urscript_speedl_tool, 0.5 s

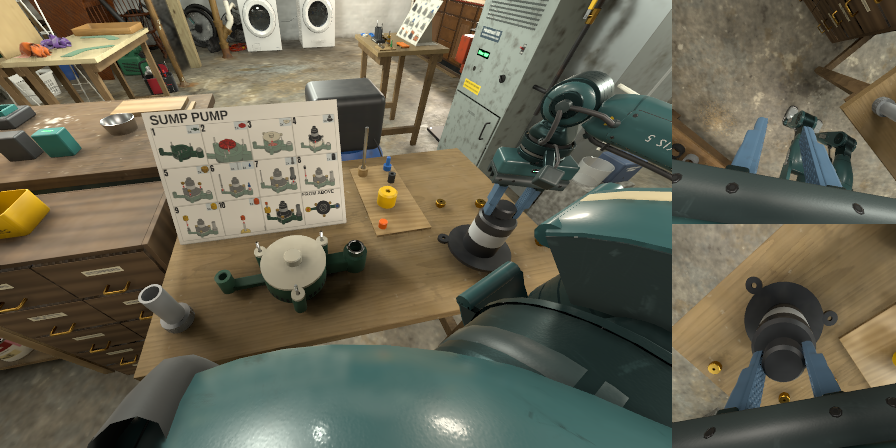R 332 340 358, 1 100 0, -98 1 21, 40. L -495 220 -15, 0 100 0, 67 0 74, 36. Base. Head -31 47. Camera 485, 0 73 68, 100 0 0

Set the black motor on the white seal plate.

speedl(in_tool([0.010, 0.034, -0.044, 0.00, 0.00, 0.00]), a=5) # right
rq_move(186) # right
speedl(in_tool([0.000, 0.000, 0.000, 0.00, 0.00, 0.00]), a=5) # left
rq_move(171) # left
set_base([0.000, 0.000, 0.000])
set_head([0.00, 0.00])
